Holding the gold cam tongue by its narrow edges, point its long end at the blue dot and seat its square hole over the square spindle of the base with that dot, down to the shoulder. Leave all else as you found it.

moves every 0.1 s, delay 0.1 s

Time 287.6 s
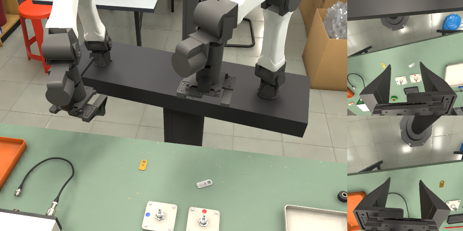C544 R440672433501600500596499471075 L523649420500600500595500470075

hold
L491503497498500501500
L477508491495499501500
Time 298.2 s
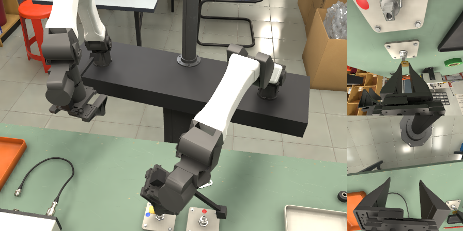C544 R440672433501600500596499471075 L489687360437577513481502402018

L500494500
L500495501
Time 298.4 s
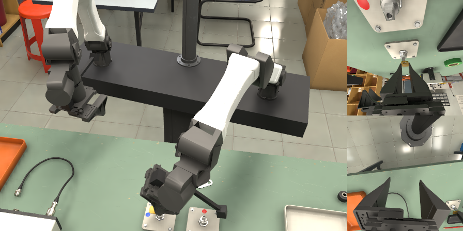C544 R440672433501600500596499471075 L489686360439578512482501402018

L500498501
L500501501
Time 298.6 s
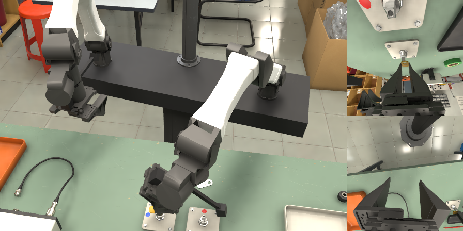C544 R440672433501600500596499471075 L489685360439578512482501402018

L500502500
L500500499
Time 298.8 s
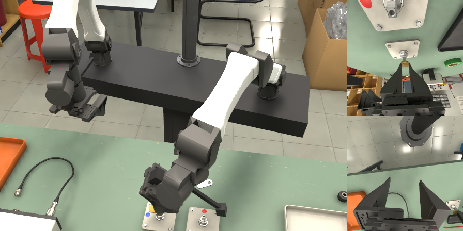C544 R440672433501600500596499471075 L489686361439579512482501402018

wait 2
L498497499
L497495499
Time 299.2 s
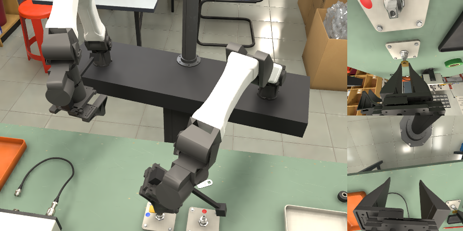C544 R440672433501600500596499471075 L489686361439579512482501402018

L497496500
L498499500
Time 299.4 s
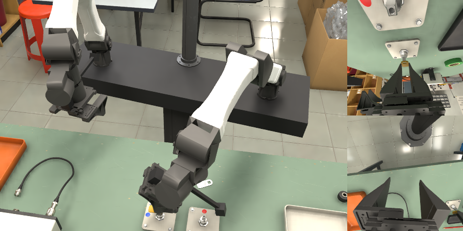C544 R440672433501600500596499471075 L489685361439578512482501402018

L499501500
L499501500
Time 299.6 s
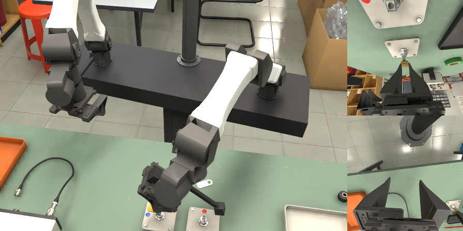C544 R440672433501600500596499471075 L488685361439578512482501402018

L500503499
L502504499
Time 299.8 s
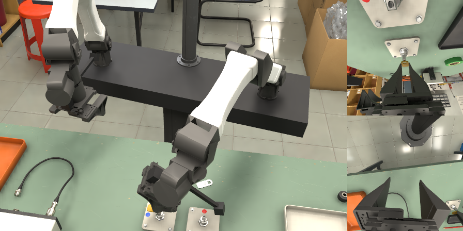C544 R440672433501600500596499471075 L488685361439578512482501402018

hold
hold
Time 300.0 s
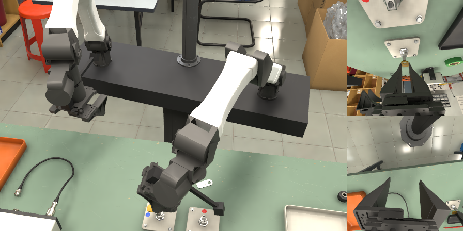C544 R440672433501600500596499471075 L488686361439578512482501402018

hold
L501498498499500500500
L502495497
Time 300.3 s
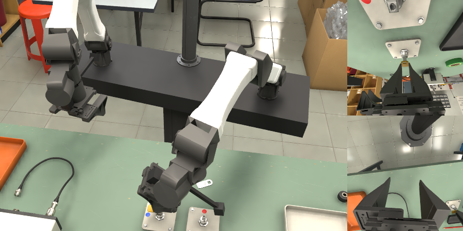C544 R440672433501600500596499471075 L489686361439579512482501402018

L502494498
L502494498
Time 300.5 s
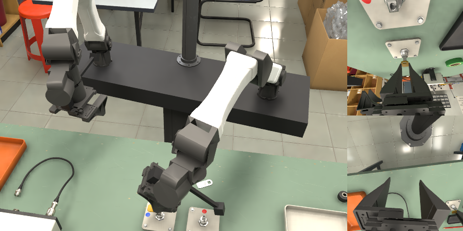C544 R440672433501600500596499471075 L489685361439579512482501402018

L501498498
L501501498
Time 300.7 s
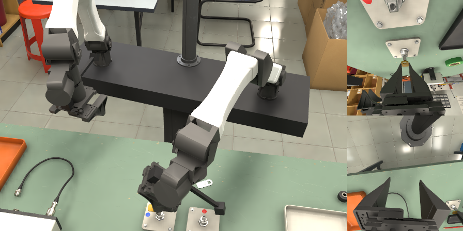C544 R440672433501600500596499471075 L489685361439579512482501402018

L501502499
hold
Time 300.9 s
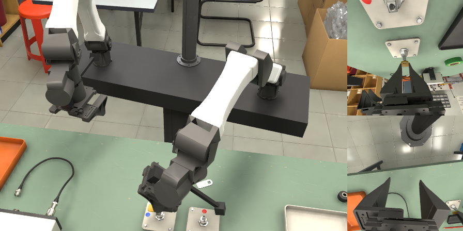C544 R440672433501600500596499471075 L489686361439579512482501402018

hold
hold
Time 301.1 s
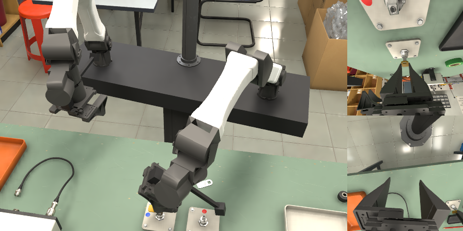C544 R440672433501600500596499471075 L489686361439579512482501402018

L500500498
L501501498500500501500
L501503499
L500505499
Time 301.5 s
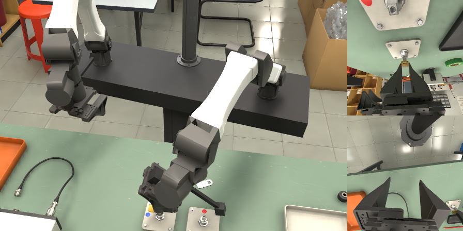C544 R440672433501600500596499471075 L490686361439578512482502402018

L500506500
L502507500
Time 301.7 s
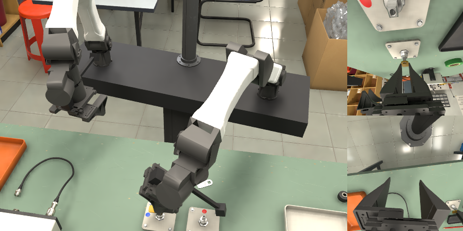C544 R440672433501600500596499471075 L489686361438578512482502402018

hold
hold
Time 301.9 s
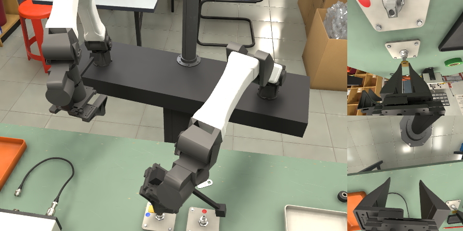C544 R440672433501600500596499471075 L489687361437577512482501402018

L501499499499500498500
L500492499498500498500
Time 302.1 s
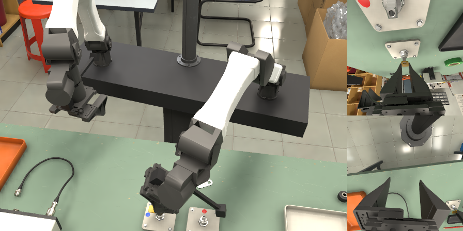C544 R440672433501600500596499471075 L489686361437577512482501402018

L499491499
L498493500
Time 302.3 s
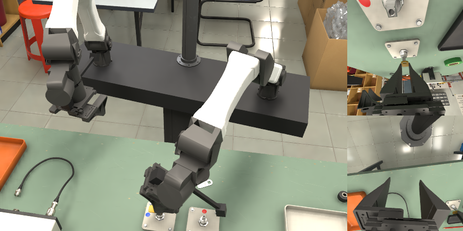C544 R440672433501600500596499471075 L489685361438578512482501402018

L498498499
L499501499
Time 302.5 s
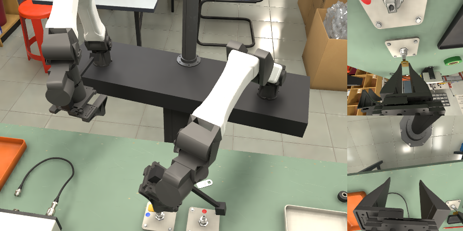C544 R440672433501600500596499471075 L489685361439578512482500402018

L500502500
L500502500
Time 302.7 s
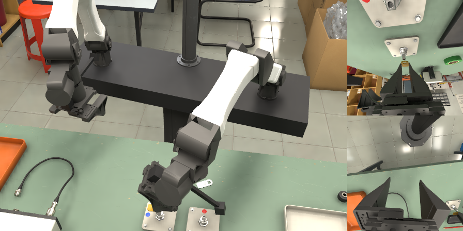C544 R440672433501600500596499471075 L488684361438578512482500402018

hold
hold
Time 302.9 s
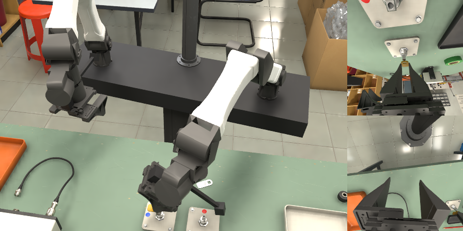C544 R440672433501600500596499471075 L488685361439578512482500402018

L500502500
L499504500
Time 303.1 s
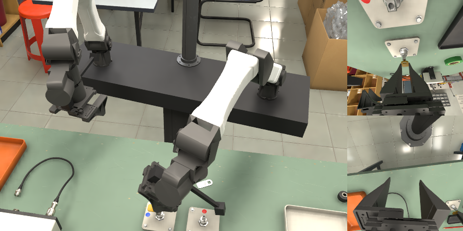C544 R440672433501600500596499471075 L488685361439578512482500402018

L500505500
L500505499
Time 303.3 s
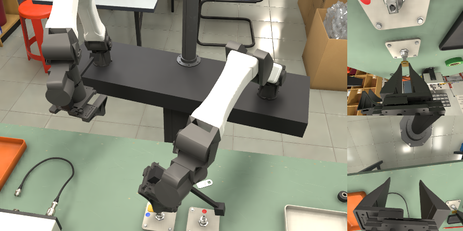C544 R440672433501600500596499471075 L488686361438578512482500402018

L500506499
L500506500
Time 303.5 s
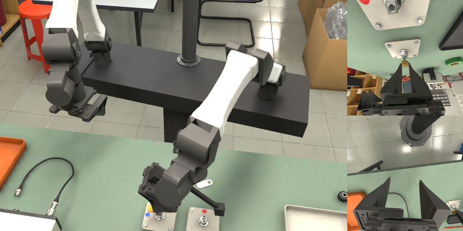C544 R440672433501600500596499471075 L488686361438578511482500402018

L501506499
hold
L501506500500500498500
hold
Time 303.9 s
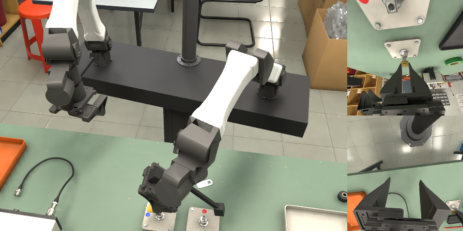C544 R440672433501600500596499471075 L488687361438578512482500402018

hold
L503502499
L505499499
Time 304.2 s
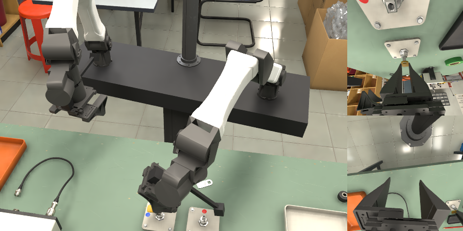C544 R440672433501600500596499471075 L488686361438578512482500402018

L506500499
L505502500
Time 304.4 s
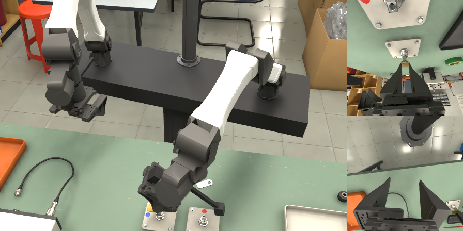C544 R440672433501600500596499471075 L489686361438578512482501402018

L504502499
L504503499
